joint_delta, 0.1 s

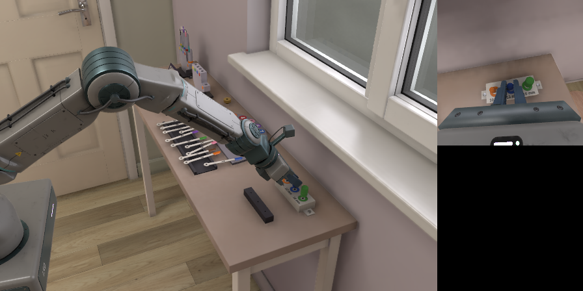R joints 6 52 17 84 106 -10 65, 799 60 56, 67 6 -74, 8 -100 -1, 14. Torso joints 482. Camera 419 -785 772, 17 82 -55, 98 -22 -3

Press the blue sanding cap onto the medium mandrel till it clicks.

R516518528489516478467495 T499
